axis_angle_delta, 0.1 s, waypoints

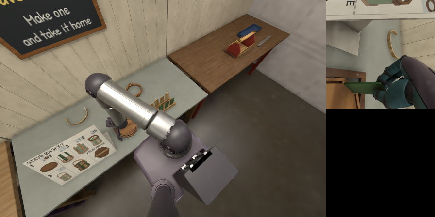R 506 203 112, 36 -24 -90, 56 83 0, 0, tips 14 39 124, 20 55 125, 4 54 125, -10 40 66, -21 39 59. Base. Camera -6 116 1034, 37 -29 -88, -61 -79 0

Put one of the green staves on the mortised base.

position: 0.0 0.0 -0.4; gripper: 0.0; thumb: 0.0 0.7 -0.2; index: 0.1 -0.4 -0.1; middle: 0.0 -0.3 -0.1; ring: 0.1 0.0 0.0; little: 0.0 0.0 0.1
base: 0.0 0.0 0.0
